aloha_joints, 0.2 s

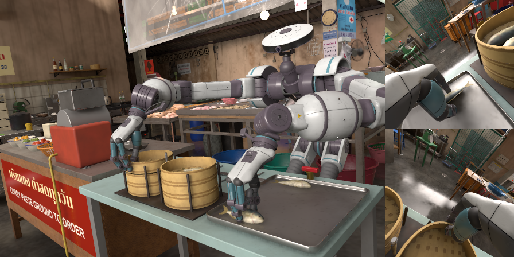R joints 129 26 -92 61 70 -60 42, 1044 -137 118, 1 2 -100, 100 -1 1, 0, tips 22 48 153, 31 65 155, 5 67 154. L joints 114 43 -76 76 60 -61 35, 974 281 25, 1 0 -100, -100 3 -1, 20, tips 21 -30 153, 22 -87 155, 9 -54 93. Torso joints 291. Base. Camera 1598 749 379, -69 -71 -15, -70 71 -11
[1.983, 0.746, -1.334, 1.330, 1.043, -1.069, 0.617, 0.17, 0.021, -0.030, 0.153, 0.022, -0.087, 0.155, 0.009, -0.054, 0.093, 2.260, 0.445, -1.612, 1.056, 1.226, -1.054, 0.727, 0.00, 0.022, 0.048, 0.153, 0.031, 0.065, 0.155, 0.005, 0.067, 0.154, 0.291, 0.000, 0.000, 0.000]

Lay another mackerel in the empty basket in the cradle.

[1.996, 0.756, -1.323, 1.338, 1.059, -1.089, 0.604, 0.17, 0.021, -0.030, 0.153, 0.022, -0.087, 0.155, 0.009, -0.054, 0.093, 2.255, 0.445, -1.611, 1.056, 1.223, -1.051, 0.728, 0.00, 0.027, 0.083, 0.136, 0.029, 0.041, 0.143, 0.007, 0.058, 0.148, 0.291, 0.000, 0.000, 0.000]
